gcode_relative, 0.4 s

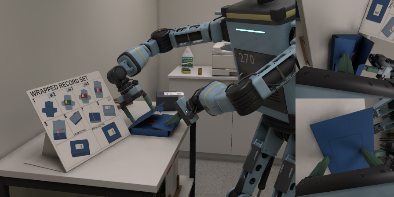R 445 -326 57, -42 35 -83, -63 55 55, 99. L 384 -193 45, 57 -56 -60, 42 -43 80, 0. Base. Camera 1131 1269 564, -40 -89 -24, -91 41 -1

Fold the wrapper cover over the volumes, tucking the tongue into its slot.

T1 G91 G1 X7.1 Y-6.9 Z-10.3 A-1.3 B-1.5 C0.4 S110.0
